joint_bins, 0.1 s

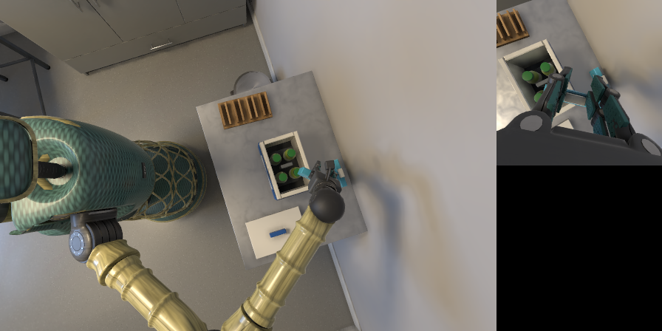R joints 116 40 77 92 113 66 -8, 841 -90 280, 25 39 -89, 85 -53 0, 35. Torso joints 541. Base. Camera 599 -112 1154, 0 8 -100, 99 -12 -1

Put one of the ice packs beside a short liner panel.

124 131 133 128 137 137 99 55 128 128 128 128
